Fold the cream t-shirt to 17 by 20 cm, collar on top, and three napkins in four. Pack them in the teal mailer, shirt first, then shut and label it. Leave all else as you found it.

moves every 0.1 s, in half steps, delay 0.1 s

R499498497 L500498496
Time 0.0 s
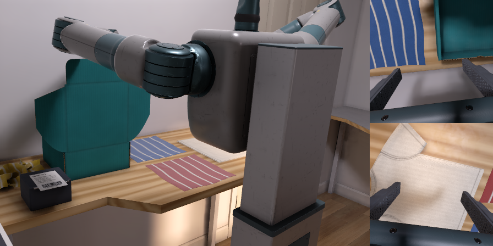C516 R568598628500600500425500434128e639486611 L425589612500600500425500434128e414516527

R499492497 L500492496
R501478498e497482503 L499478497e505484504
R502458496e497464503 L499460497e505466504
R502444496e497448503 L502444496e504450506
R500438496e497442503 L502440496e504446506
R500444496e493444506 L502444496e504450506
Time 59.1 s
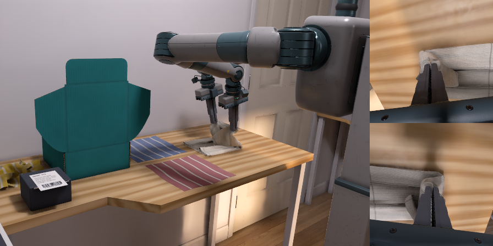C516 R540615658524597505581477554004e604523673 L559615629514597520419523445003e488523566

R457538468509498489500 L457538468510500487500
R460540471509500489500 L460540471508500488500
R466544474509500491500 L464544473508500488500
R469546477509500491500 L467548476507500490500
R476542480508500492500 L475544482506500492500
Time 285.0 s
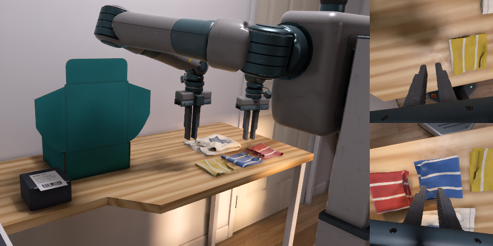C516 R572614603500600500405500468023e642516640 L510603560500600500583500555018e451506505

R497494531500550500500 L472478444500512500500
R497494531502550501500 L472478446500510500500
R497496531500548500504 L473480447498510499500
R498496530500548500500 L475480447498510499500e482484446
R496496529500548500500e504498500 L476482450498510499500e482484446
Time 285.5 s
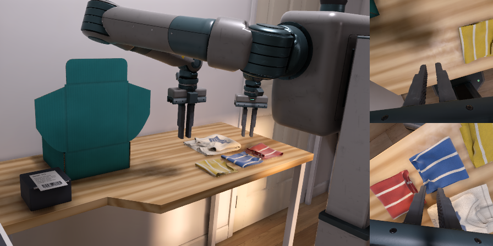C516 R571613610500600500400500502027e645517640 L504599549500600501587500549018e446504493

R496496529502550501500 L476482452500510500500e486486448
R493496530502550501500 L477484453500510500500e486490448
R493496530502548501500 L478486455500510500500
R491496529500548500506 L480488456500512500500
R494498528500548500500 L479490458500510500500
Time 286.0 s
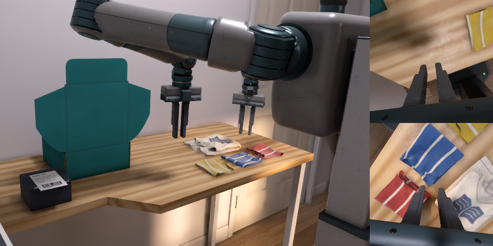C516 R570613616500600500407500536027e647517640 L499596539500600500591500542018e443501482

R493498530500550500500 L479490458500508500500
R491500529500550500500 L480490461499506502500
R491500529500548500503 L480490461499506502500
R491500529500548500500 L481492463500508500500
R491500529502548501500e491502500 L483492464500508500500
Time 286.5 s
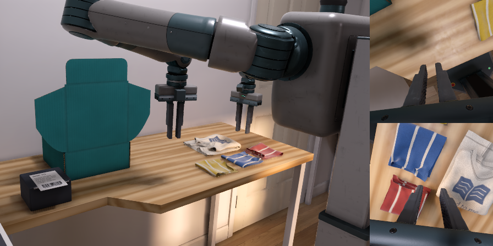C516 R568613622500600500425500566036e647518640 L495594531500600500593500537018e440500471

R490500528502548501500e487502501 L483492464498506499500
R488502527502548501504e488500501 L485492465498506499500
R490502528500548500500 L484494467500506500500
R490502528500550500500 L485494469500506500500
R488502527500550500500 L485494469500508500500e499494462
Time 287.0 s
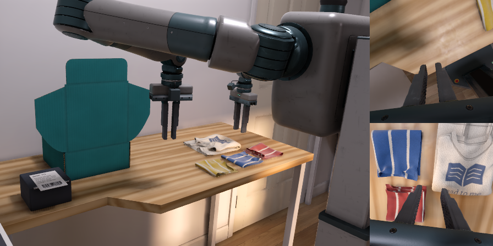C516 R566614628500600500451500587040e646518640 L491593525500600500595500532018e439500462

R489502526502548501504 L485494469
R489502526502548501500 L487494470500506500500
R489504524502548501500 L486494472500506500500
R488504523500550500500 L486494472499506502500
R488504523500548500500 L485496474499506502500
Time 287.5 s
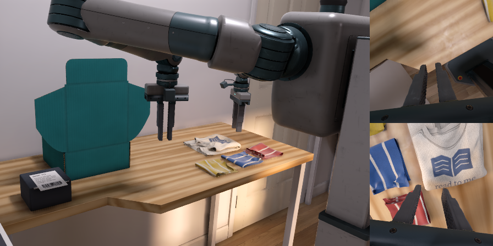C516 R564614634500600500483500599044e644519640 L488592519500600500596500528018e439499453

R488504523500548500500 L487496475
R488506523502548501504e482506501 L487496475500504500500
R488508521502550501500e482504501 L489494475500504500500
R488508521502550501500e482502501 L489494475500504500500
R488508521500548500500 L488496477500504500500
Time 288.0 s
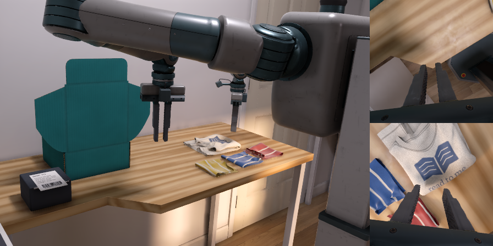C516 R561616639500600500518500598048e642521640 L485591514500600500597500524018e439500446

R488510521500548500500 L488496477
R487512518500548500500 L489496480500504500500
R487512518502548501506 L489496480
R488514517502548501500 L489496480500504500500
R489514519502550501500 L489496480
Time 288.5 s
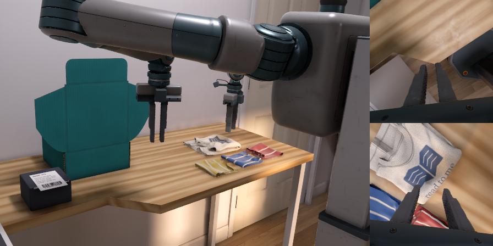C516 R558618643500600500550500587054e638522640 L482591510500600500598500522018e440501439

R488514517500550500500 L491496481500504500500
R488514517500548500500 L490496483
R490512513500540500500 L493498486
R493508510502530501500 L496498489500502500500
R496504505501518503500 L499498493
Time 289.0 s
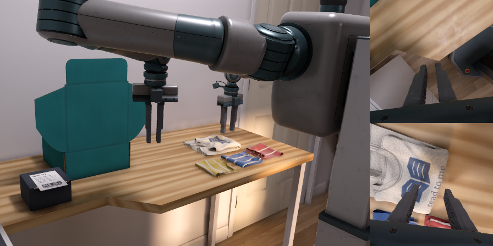C516 R556622647501600500576500565054e635525640 L480590506500600500598500520018e441502434

hold
hold
hold
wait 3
R503498499 L502498501
R504498502
